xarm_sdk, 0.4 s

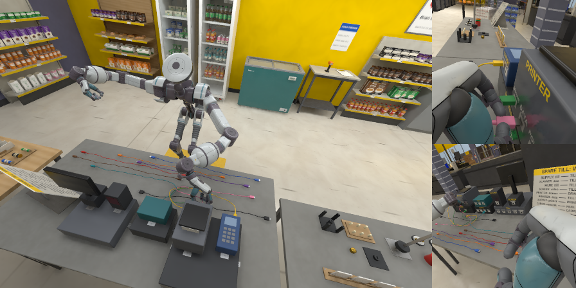R 444 -520 344, -20 74 -65, 96 26 0, 8, tips 24 38 133, 26 78 136, 9 55 93. L 995 436 115, 62 12 -77, 12 -99 -6, 3, tips 24 -41 134, 27 -72 136, 9 -56 79. Base. Camera 1443 536 1013, -74 -10 -67, -20 98 9
right.set_servo_cartesian([444.0, -520.2, 344.4, -179.6, -49.8, 105.1])
right.set_gripper_position(54)
right.move_thumb(24.3, 38.3, 133.0)
right.move_index(26.2, 78.0, 135.5)
right.move_middle(8.7, 54.6, 92.7)
left.set_servo_cartesian([995.5, 436.5, 114.7, -175.6, -39.3, 4.2])
left.set_gripper_position(20)
left.move_thumb(24.1, -40.7, 133.9)
left.move_index(26.7, -72.1, 136.3)
left.move_middle(8.7, -55.8, 78.7)
base.move(0.0, 0.0, 0.0)

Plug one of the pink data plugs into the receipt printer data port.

right.set_servo_cartesian([445.0, -519.8, 344.1, -179.5, -49.8, 105.0])
right.set_gripper_position(56)
right.move_thumb(24.4, 38.4, 133.0)
right.move_index(26.1, 77.9, 135.5)
right.move_middle(8.7, 54.7, 92.8)
left.set_servo_cartesian([985.6, 437.1, 113.1, -175.7, -38.8, 3.3])
left.set_gripper_position(0)
left.move_thumb(27.1, -66.6, 119.0)
left.move_index(32.4, -48.0, 120.5)
left.move_middle(8.8, -55.8, 78.6)
base.move(0.4, 0.0, 0.0)
